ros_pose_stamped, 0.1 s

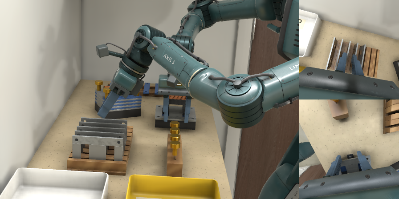R 362 -195 49, 0 0 -100, 98 -18 0, 48. L 579 -30 132, 49 -9 -87, -17 -99 0, 17. Base. Camera 646 1118 553, -15 -94 -32, -99 14 5
right_pose: {position: {x: 0.3620, y: -0.1947, z: 0.0492}, orientation: {x: -0.767, y: -0.642, z: 0.000, w: 0.000}}
right_gripper: {position: 0.0477}
left_pose: {position: {x: 0.5788, y: -0.0295, z: 0.1318}, orientation: {x: 0.963, y: -0.082, z: 0.257, w: 0.024}}
left_gripper: {position: 0.0169}
base: {forward: 0.0000, left: 0.0000, turn_left: 0.000}

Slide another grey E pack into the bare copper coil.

right_pose: {position: {x: 0.3597, y: -0.2090, z: 0.0492}, orientation: {x: -0.767, y: -0.642, z: 0.001, w: 0.000}}
left_pose: {position: {x: 0.5788, y: -0.0294, z: 0.1317}, orientation: {x: 0.963, y: -0.082, z: 0.257, w: 0.024}}
base: {forward: 0.0001, left: 0.0000, turn_left: 0.000}
